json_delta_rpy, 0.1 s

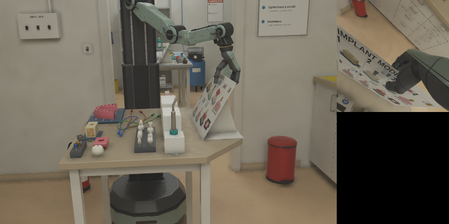R 607 430 227, 4 -49 -87, -6 87 -49, 36, tips 20 29 149, 27 83 150, 5 83 150, -16 85 145. Base. Camera 2306 93 550, -96 4 -26, 5 100 -3

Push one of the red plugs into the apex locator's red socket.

{"arm": {"position": {"x": -0.6, "y": 8.5, "z": 15.2}, "rotation": {"roll": 1.2, "pitch": 0.0, "yaw": 0.0}}}
